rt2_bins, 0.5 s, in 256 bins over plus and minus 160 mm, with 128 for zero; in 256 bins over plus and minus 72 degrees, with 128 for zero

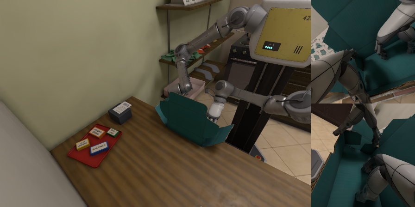R 474 -295 878, 1 0 -100, 39 92 1, 68, tips 12 8 134, 25 92 135, 6 92 135, -11 93 131. L 421 -166 917, 6 0 -100, -98 -17 -6, 104, tips 7 22 128, 25 -142 112, 7 -142 113, -11 -143 108. Base. Camera 1059 24 1599, -56 -54 -63, -65 75 -7

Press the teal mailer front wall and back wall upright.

0 128 128 128 128 128 128 92 128 128 128 128 128 128 128 128 128 128 128 128 127 127 133 126 137 127 0 128 128 128 128 128 128 128 128 128 128 128 128 128 128 128
